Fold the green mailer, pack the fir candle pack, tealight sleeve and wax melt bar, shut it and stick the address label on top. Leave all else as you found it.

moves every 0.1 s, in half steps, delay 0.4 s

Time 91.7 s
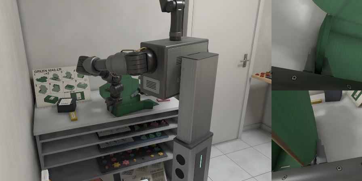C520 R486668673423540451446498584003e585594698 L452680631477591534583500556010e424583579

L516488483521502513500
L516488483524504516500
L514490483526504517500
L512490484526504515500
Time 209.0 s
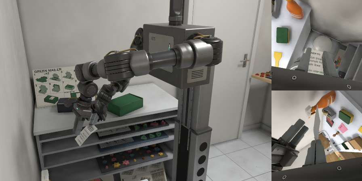C520 R443638502483529406535591522000e470626629 L428639486471594482447500585028e484553455

hold
hold
hold
hold
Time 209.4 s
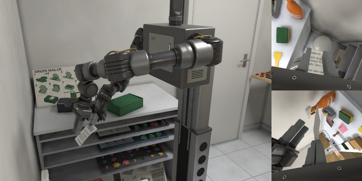C520 R443638502483529406535591522000e470626629 L428639486471594482447500585028e484553455

B500500497
B500500490
B500500481
B500500473
L499498504 B500500466
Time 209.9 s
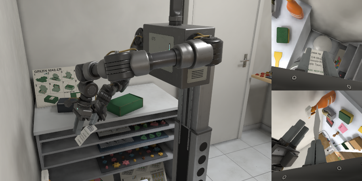C520 R443638502483529406535591522000e470626629 L428639486471594482447500585028e484553455

R499500502 B500500459
B500500453
B500500447
L499500502 B500500440
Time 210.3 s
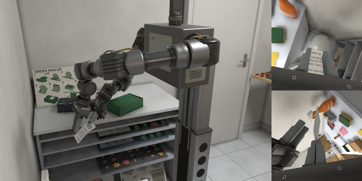C520 R440638509477529407536591520000e474626633 L425639494470594484452500588028e479553458

B500500435
R501500502 B500500430
B500500427
B500500423
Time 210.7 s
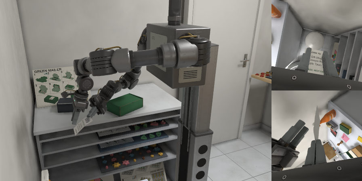C520 R435638527464529411538591514000e486626643 L418639514468594489466500594028e467552470

R502498501 B500500419
B500500417
B500500416
B500500414
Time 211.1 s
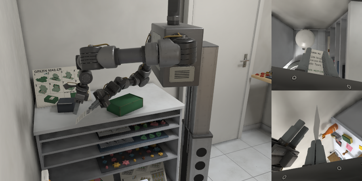C520 R433638553446529421541591506000e506626656 L413639545466594496486500599028e453553491

B500500414
B500500415
B500500416
R499500498500502500500 B500500419
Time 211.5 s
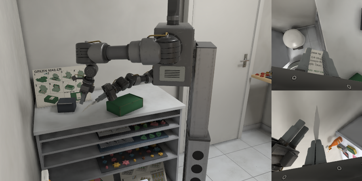C520 R437638584429529436541591496000e533625666 L415639581466594504511500599028e441553518

R499500498 B500500420
B500500424
B500500428
B500500433
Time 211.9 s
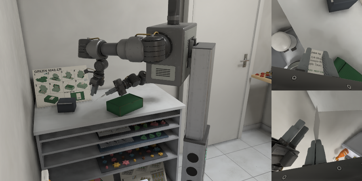C520 R449638613415529456538591486000e563625668 L427639615468594512535500594028e437553548

B500500438
B500500444
B500500450
B500500456
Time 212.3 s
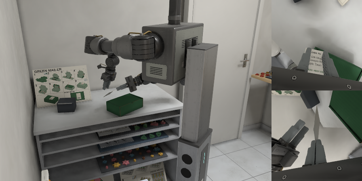C520 R465638635407529477534591477000e589626664 L445639642472594519555500584028e439553576

R498500499 L499500498 B500500463
B500500470
L497500497 B500500478
B500500486
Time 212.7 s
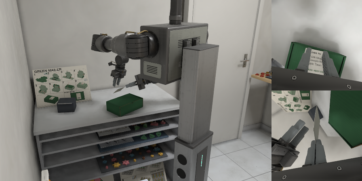C520 R480638649405529492530591472000e608626657 L461639659475594523568500574028e445553596

R497500497500498500500
L498500499
hold
hold
